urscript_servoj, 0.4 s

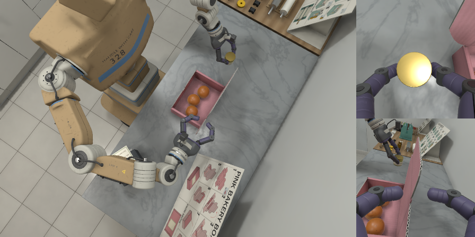R joints 93 36 -75 64 -46 53 138, 530 -104 268, 5 97 -24, 98 0 21, 29, tips 0 -24 130, 0 22 130. L joints 125 33 -114 125 -68 -19 -93, 475 223 134, 63 -3 -78, -4 -100 0, 34, tips 0 25 146, 0 -26 147. Torso joints 454. Base. Camera 533 -279 1068, -10 16 -98, 84 55 0
servoj([1.6196, 0.6263, -1.3102, 1.1186, -0.8052, 0.9184, 2.4042]) # right
rq_move(196) # right
set_thumb([0.000, -0.024, 0.130]) # right
set_index([0.000, 0.022, 0.130]) # right
servoj([2.1856, 0.5749, -1.9886, 2.1858, -1.1951, -0.3352, -1.6156]) # left
rq_move(186) # left
set_thumb([0.000, 0.025, 0.146]) # left
set_index([0.000, -0.026, 0.147]) # left
set_torso([0.454])
set_base([0.000, 0.000, 0.0000])

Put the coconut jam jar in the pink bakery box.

servoj([1.6185, 0.6262, -1.3106, 1.1179, -0.8045, 0.9178, 2.4039]) # right
rq_move(195) # right
servoj([2.1771, 0.3344, -1.9136, 2.1874, -1.2406, -0.3032, -1.4221]) # left
rq_move(216) # left
set_thumb([0.000, 0.011, 0.141]) # left
set_index([0.000, -0.002, 0.139]) # left
set_base([0.000, 0.000, 0.0001])
